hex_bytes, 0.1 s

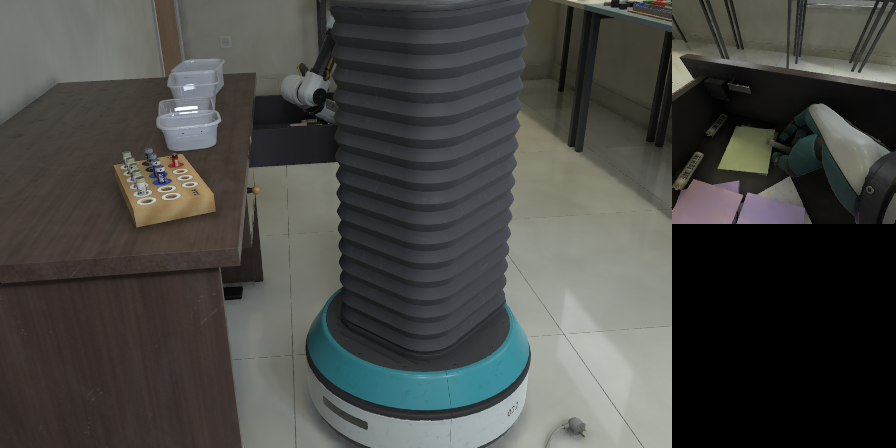R -21 543 1822, -4 82 57, 100 0 7, 11, tips 15 29 124, 15 65 125, 7 44 74, -10 40 66, -21 39 60. Base. Camera 1141, -1 42 91, 100 3 0

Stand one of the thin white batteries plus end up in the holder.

7FF803808800800800E25800800800800800800800800800800800800800800800800800800
